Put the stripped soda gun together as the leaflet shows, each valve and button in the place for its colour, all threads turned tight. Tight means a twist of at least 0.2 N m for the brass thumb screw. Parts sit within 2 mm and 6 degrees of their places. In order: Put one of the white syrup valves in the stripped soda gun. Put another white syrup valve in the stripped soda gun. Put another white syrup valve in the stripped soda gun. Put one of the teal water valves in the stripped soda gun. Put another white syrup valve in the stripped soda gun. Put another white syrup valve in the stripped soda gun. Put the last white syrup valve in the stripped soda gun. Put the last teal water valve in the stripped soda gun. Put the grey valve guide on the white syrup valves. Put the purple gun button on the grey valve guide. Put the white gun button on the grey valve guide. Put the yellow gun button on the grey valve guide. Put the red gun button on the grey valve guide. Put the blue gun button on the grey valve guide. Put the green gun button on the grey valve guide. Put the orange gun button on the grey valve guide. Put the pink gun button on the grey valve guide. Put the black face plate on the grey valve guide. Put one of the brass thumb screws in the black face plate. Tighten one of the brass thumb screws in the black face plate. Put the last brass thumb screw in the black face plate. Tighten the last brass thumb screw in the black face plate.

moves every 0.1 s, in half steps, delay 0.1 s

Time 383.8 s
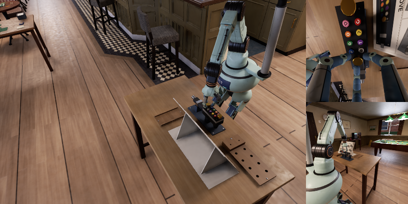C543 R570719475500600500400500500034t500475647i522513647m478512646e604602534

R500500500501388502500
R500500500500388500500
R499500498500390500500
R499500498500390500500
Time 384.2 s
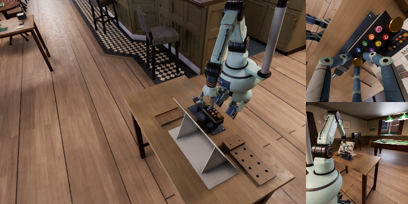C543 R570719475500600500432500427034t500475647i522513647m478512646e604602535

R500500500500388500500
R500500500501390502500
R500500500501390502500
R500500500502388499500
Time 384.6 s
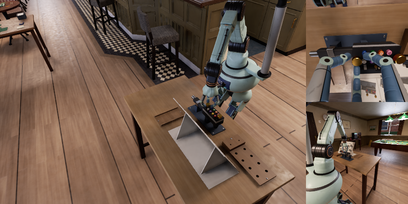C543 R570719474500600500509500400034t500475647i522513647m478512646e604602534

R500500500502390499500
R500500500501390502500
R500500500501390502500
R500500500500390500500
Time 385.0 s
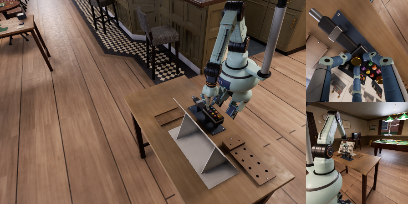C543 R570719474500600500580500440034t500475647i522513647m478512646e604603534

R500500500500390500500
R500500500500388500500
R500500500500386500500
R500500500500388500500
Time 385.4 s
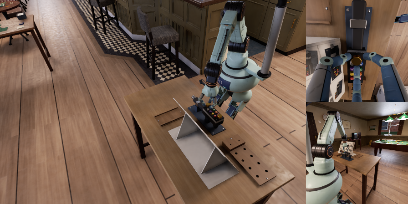C543 R570719474500600500598500518034t500475647i522513647m478512646e604603534

R500500500501406502500
R500502500501434502500
R501502502500464500500
R500500500500486500500
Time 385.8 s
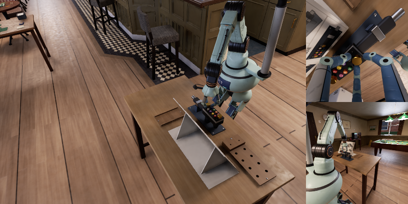C543 R570719474500600500570500571034t500475647i522513647m478512646e604603534

R500500500
hold
hold
hold
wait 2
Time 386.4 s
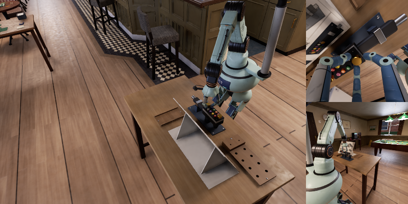C543 R570719474500600500568500573034t500475647i522513647m478512646e604603534

hold
R500502500t500505500i495497500m504498500
hold
Rt500505500i495497500m504498500
Ri495497500m504498500
Rt500500499i497498500m504498501
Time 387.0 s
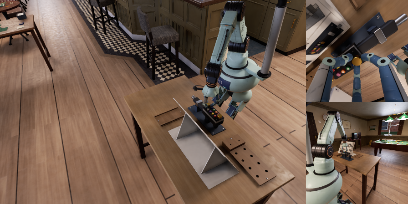C543 R570720474500600500568500573024t500480647i517510647m483510646e604603534

R500500500i499500499m504498500
Rm505497500
Rt500507498i491495496m507496496
Rt500511496i485491493m512493493
Rt500512496i484490492m513493492
R500500500500524500500
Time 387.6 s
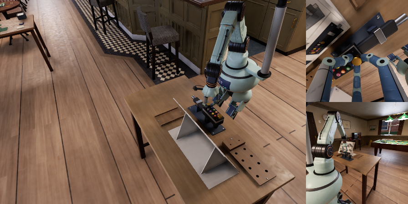C543 R570720474500600500568500573020t500481646i516509647m486508647e604603534

R500498500500566500500t500510496
R500500500499594498500
R500500500499606498500t500511495i484490492m513492492
R500498500500606500500t500513494i482489490m515491490
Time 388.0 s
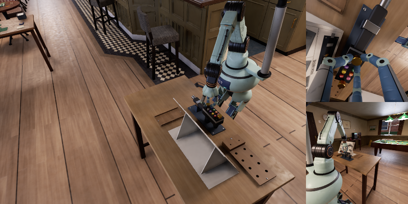C543 R570720474500600500598500521020t500481646i516509647m485508647e604603534

R500500500500606500500t500514493i481488489m517490489
R501500502500604500500t500515493i480488488m518490489
R500498503500608500500
R501498502500606500500
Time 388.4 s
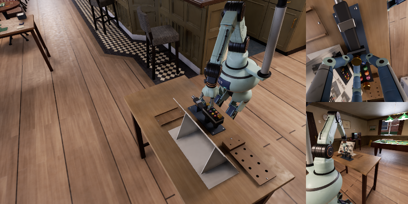C543 R570720474500600500583500444020t500481646i515509647m485508646e604603534

R501498502499604498500
R502498503499606498500
R502498503500606500500i482487488m519490488
R502498503500608500500
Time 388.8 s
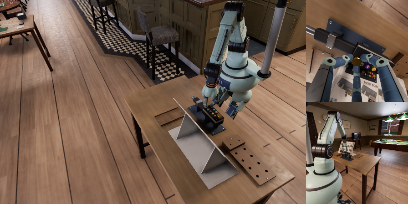C543 R569720474500600500520500402020t500481646i515510647m485508646e604603534

R504498502500608500500
R504498502500606500500
R504498502500606500500
R504498502499608498500
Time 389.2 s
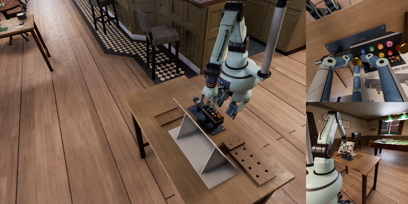C543 R569720474500600501443500418020t500481646i515510647m485509647e604603534

R504498502497604500500
R503498500500606500500
R504498499500606500500
R504498499500606500500
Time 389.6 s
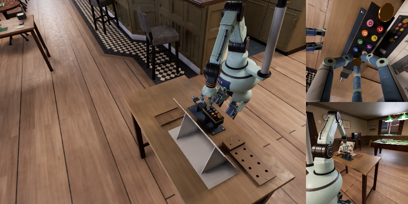C543 R569720475500600500402500482020t500482646i515510647m485509646e603603534

R504498499500606500500
R503498498500608500500
R503498498498608501500i482485489
R502498499498608501500
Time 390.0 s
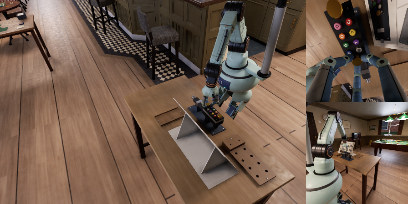C543 R569720475500600500418500558020t500482646i515510647m486509646e604603534

R502498499500606500500
R502498499499606498500
R502498499498606501500
R502498499500582500500
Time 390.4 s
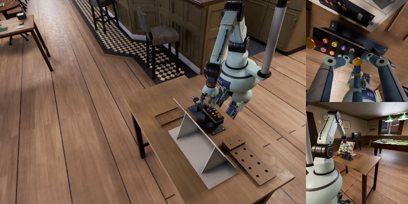C543 R570720475500600500484500599020t500481646i516509647m486509646e604603534

R500498497500538500500
R499498498500510500500i480487488
Rt500512494i482488489m516489490
Rt500514494i480487488m517488489
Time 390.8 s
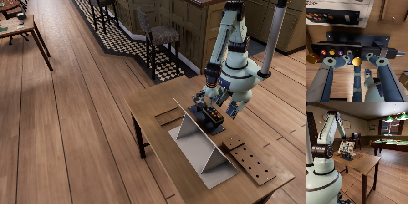C543 R570720475500600500502500600020t500481646i516509647m486509646e604603534

Rt500507497i489493495m509494495
Rt500501500i500499500m501500500
Rt500498500i502501500m498501500
Rt500496500i504501500m497502500
Rt500494499i506503499m494503499
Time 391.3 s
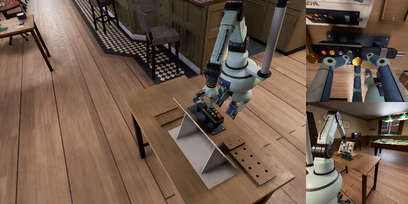C543 R570720474500600500502500600024t500480647i518511648m484511647e604603534

Rt500496500i504502499
Rm496501500
hold
R501500502500474500500i499500500
